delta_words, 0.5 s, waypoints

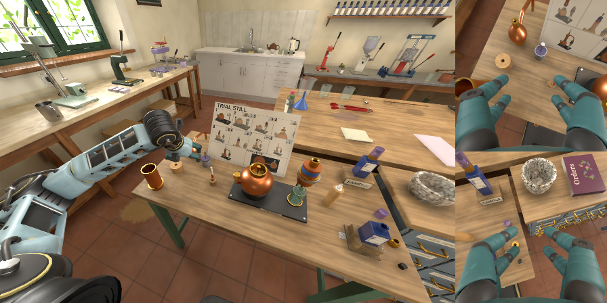R 626 360 150, 33 82 46, 81 0 -58, 39, tips 19 -28 131, 19 28 131, -19 28 131, -19 -28 131. L -154 388 422, 2 86 51, 100 -1 -2, 69, tips 19 43 131, 19 -43 131, -19 -42 131, -19 43 131. Base. Head 16 41. Camera 588, 0 66 75, 100 0 0

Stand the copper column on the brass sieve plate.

R right 0 tipaway 0 open 1t500500500i500500500m500500500r500500500 L left 176 down 17 away 13 tipnear 1 ccw 31 tipleft 1 open 1t500500500i500500500m500500500r500500500 B500500500 E500500
